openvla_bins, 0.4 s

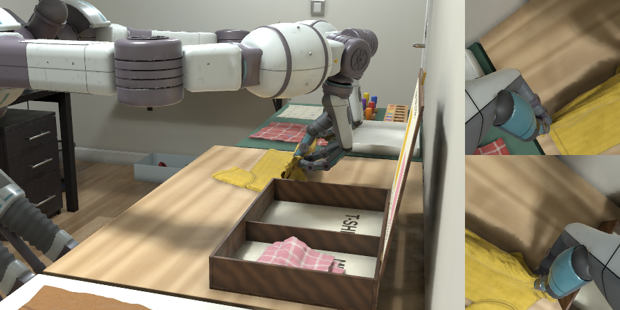R 165 7 1309, -69 61 39, 66 75 0, 0, tips 21 46 154, 30 64 155, 6 64 154. L 241 -60 1553, -69 61 39, -66 -75 0, 0, tips 20 -49 154, 30 -58 153, 6 -62 154. Base. Camera 438, 0 -96 -27

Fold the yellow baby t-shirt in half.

142 139 127 129 127 132 1 128 128 128 128 128 128 128 128 128 142 140 128 129 127 132 0 128 128 128 128 128 128 128 128 128 128 128 128
